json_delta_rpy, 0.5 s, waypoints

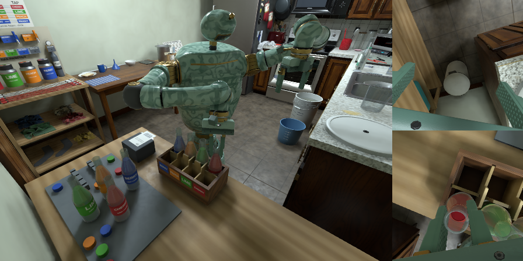R 515 -163 178, 31 -15 -94, -43 -90 0, 25. L 427 199 348, 0 0 -100, 0 100 0, 110. Base. Camera 979 -406 615, -79 28 -55, 33 94 0

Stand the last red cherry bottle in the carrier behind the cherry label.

{"right": {"position": {"x": -0.5, "y": 0.8, "z": -1.5}, "grip": 0.44}, "left": {"position": {"x": -0.3, "y": 0.1, "z": 0.2}, "rotation": {"roll": 0.0, "pitch": -0.1, "yaw": 0.0}}, "base": {"forward": -0.1, "left": -0.1, "turn_left": 0.0}}
